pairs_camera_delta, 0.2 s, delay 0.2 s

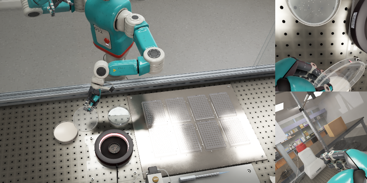R -272 -306 1085, 65 63 -43, -75 45 -48, 63, tips 10 -8 81, 14 69 82, 3 70 83, -8 70 80, -19 69 68. L -185 70 1154, -42 84 -33, -3 -38 -93, 0, tips 9 -29 81, 14 -37 80, 3 -39 82, -8 -50 80, -19 -51 73. Camera 1024, 5 -64 -77

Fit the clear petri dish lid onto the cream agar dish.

R: position x=-1 y=+0 z=+0 rotation rx=-0.1 ry=+0.0 rz=+0.0 | L: position x=-66 y=+27 z=-10 rotation rx=-2.7 ry=+3.9 rz=+9.0 grip=+1 thumb thumb_x=+1 thumb_y=-5 thumb_z=-2 index index_x=+0 index_y=+3 index_z=-1 middle middle_x=+0 middle_y=+2 middle_z=-1 ring ring_x=+0 ring_y=-1 ring_z=+0 little little_x=+0 little_y=+0 little_z=+0
